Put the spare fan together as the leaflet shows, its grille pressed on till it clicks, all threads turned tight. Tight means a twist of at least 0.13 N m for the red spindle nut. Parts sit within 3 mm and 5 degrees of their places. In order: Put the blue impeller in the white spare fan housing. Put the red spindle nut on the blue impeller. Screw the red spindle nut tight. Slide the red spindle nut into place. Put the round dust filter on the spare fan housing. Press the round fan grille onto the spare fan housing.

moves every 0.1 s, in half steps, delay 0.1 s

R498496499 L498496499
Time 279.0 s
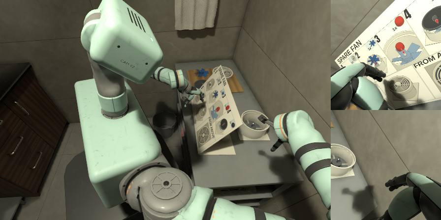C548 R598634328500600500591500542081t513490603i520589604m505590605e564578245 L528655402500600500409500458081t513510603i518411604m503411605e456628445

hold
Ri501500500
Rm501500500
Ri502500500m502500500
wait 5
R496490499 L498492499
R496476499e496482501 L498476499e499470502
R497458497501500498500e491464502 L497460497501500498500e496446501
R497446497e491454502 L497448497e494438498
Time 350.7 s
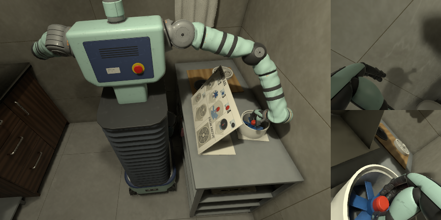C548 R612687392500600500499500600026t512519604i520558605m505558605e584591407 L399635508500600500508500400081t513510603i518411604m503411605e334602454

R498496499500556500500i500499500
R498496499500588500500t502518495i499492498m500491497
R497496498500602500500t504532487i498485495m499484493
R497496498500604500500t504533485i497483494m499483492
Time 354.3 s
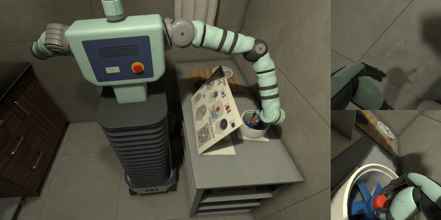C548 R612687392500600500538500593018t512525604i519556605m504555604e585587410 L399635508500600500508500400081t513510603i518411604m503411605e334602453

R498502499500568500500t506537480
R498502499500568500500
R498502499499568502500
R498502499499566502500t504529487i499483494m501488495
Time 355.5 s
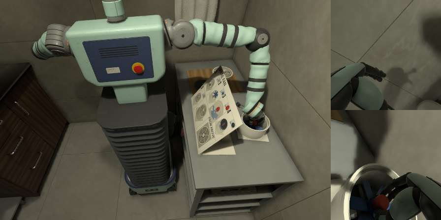C548 R612687392500600500592500539029t512519604i518562605m503559604e587581415 L399635508500600500508500400081t513510603i518411604m503411605e334602453

R498492499500492500500t500497500i501500500m502502500
hold
Rt500501501m501500501
hold
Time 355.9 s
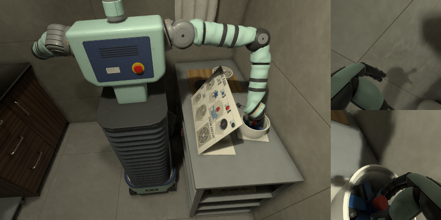C548 R612687392500600500590500544036t513515604i519563605m505563605e587581415 L399635508500600500508500400081t513510603i518411604m503411605e334602453

hold
R500496500500494500500
R500496500500484500500
R501496498500460500500
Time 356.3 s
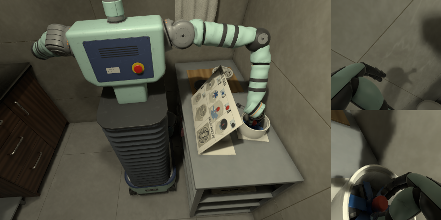C548 R612687392500600500588500547036t513515605i520563605m505564605e587581415 L399635508500600500508500400081t513510603i518411604m503411605e334602453

R501496498500436500500e496522486
R498496499500426500500
R497498501502424501500
R498498499502424501500
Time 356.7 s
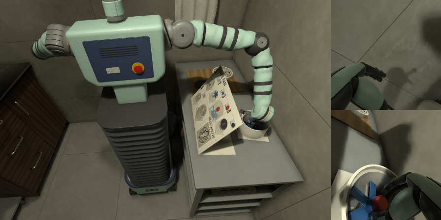C548 R612686392500600499556501583035t513515605i520563605m505564605e586586411 L399635508500600500508500400081t513510603i518411604m503411605e334602453

R498496499500430500500t500504500i500498500m500497500
R498496499500460500500t500509500i500492500m500491500
Rt500512500i500489500m500488500
Rt500506499i500498500m500497499
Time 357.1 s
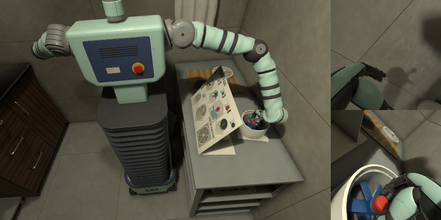C548 R612687392499600499519501598026t513520605i520559605m505559606e585589408 L399635508500600500508500400081t513510603i518411604m503411605e334602453

R499496502501502498500t501518494i499492498m499492497
R498496499501504498500t504533484i498485494m499486492
R498496499500504500500t505540477i498480492m499481490
Rt506537479
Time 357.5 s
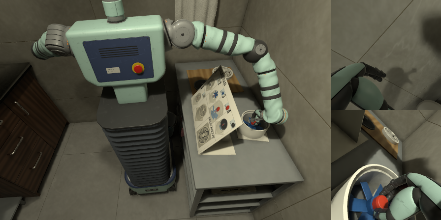C548 R613687392500600500521500598018t512525604i520557605m505556605e585589408 L399635508500600500508500400081t513510603i518411604m503411605e334602453

R499496502500502500500t506538479i497478492m499480491
R497498501500504500500
R497500501500506500500
R498500499500514500500t507537478i496478491m504484492
